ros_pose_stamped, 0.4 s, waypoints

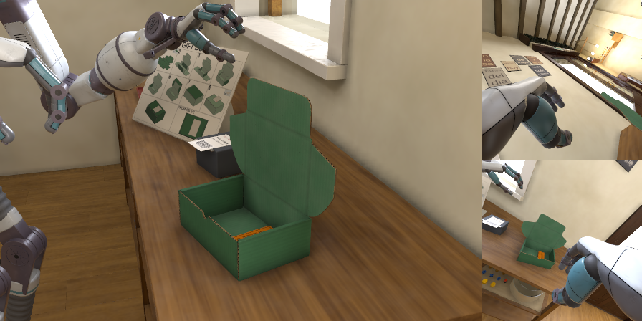R 478 -428 300, 22 9 -97, 91 33 24, 48, tips 22 24 153, 29 92 155, 5 92 154. L 691 107 332, 83 -35 -43, -25 47 -85, 58, tips 21 -19 153, 30 -97 155, 6 -97 155. Base. Camera 895 -1093 535, -14 91 -38, 99 15 -1
right_pose: {position: {x: 0.4785, y: -0.4282, z: 0.2999}, orientation: {x: 0.568, y: 0.814, z: 0.100, w: 0.068}}
right_gripper: {position: 0.0481}
right_thumb: {thumb_x: 0.0216, thumb_y: 0.0236, thumb_z: 0.1533}
right_index: {index_x: 0.0295, index_y: 0.0924, index_z: 0.1552}
right_middle: {middle_x: 0.0055, middle_y: 0.0920, middle_z: 0.1540}
left_pose: {position: {x: 0.6912, y: 0.1069, z: 0.3316}, orientation: {x: -0.343, y: 0.774, z: -0.387, w: 0.366}}
left_gripper: {position: 0.0578}
left_thumb: {thumb_x: 0.0212, thumb_y: -0.0190, thumb_z: 0.1533}
left_index: {index_x: 0.0301, index_y: -0.0973, index_z: 0.1550}
left_middle: {middle_x: 0.0059, middle_y: -0.0970, middle_z: 0.1545}
base: {forward: 0.0000, left: 0.0000, turn_left: 0.000}

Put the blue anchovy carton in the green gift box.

right_pose: {position: {x: 0.4786, y: -0.4281, z: 0.2999}, orientation: {x: 0.568, y: 0.814, z: 0.099, w: 0.068}}
right_thumb: {thumb_x: 0.0212, thumb_y: 0.0245, thumb_z: 0.1527}
right_index: {index_x: 0.0295, index_y: 0.0923, index_z: 0.1552}
right_middle: {middle_x: 0.0055, middle_y: 0.0921, middle_z: 0.1540}
left_pose: {position: {x: 0.6755, y: 0.2640, z: 0.3345}, orientation: {x: -0.379, y: 0.723, z: -0.383, w: 0.432}}
left_gripper: {position: 0.0582}
left_thumb: {thumb_x: 0.0213, thumb_y: -0.0183, thumb_z: 0.1533}
left_index: {index_x: 0.0300, index_y: -0.0980, index_z: 0.1550}
left_middle: {middle_x: 0.0059, middle_y: -0.0975, middle_z: 0.1545}
base: {forward: 0.0000, left: -0.0001, turn_left: 0.000}
